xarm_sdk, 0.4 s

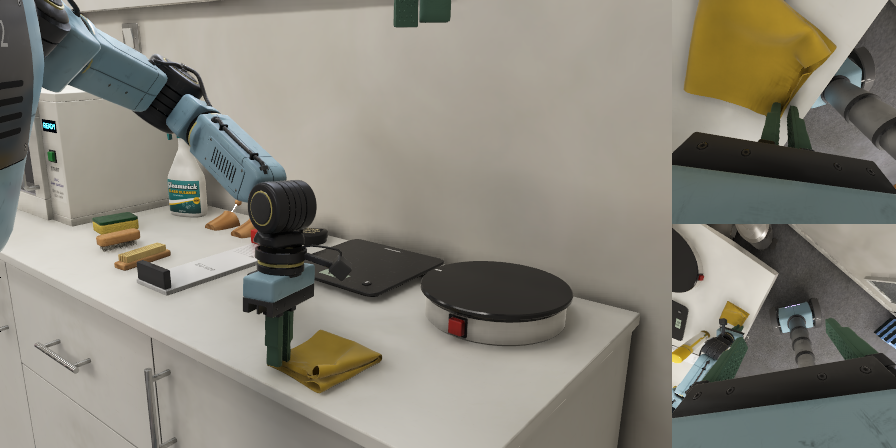R 420 37 459, 0 0 -100, 0 -100 0, 110. L 287 318 21, -6 -9 -99, -50 -86 11, 11. Camera 325 -475 432, 5 96 -27, 100 -6 -1
right.set_servo_cartesian([420.0, 37.4, 458.9, -180.0, 0.0, 0.0])
right.set_gripper_position(850)
left.set_servo_cartesian([287.3, 318.4, 21.2, 174.0, 0.2, -30.1])
left.set_gripper_position(88)

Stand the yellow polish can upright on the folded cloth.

right.set_servo_cartesian([420.0, 37.3, 458.9, -180.0, 0.0, 0.0])
left.set_servo_cartesian([287.4, 317.6, 49.7, 174.2, -0.3, -30.1])
left.set_gripper_position(235)
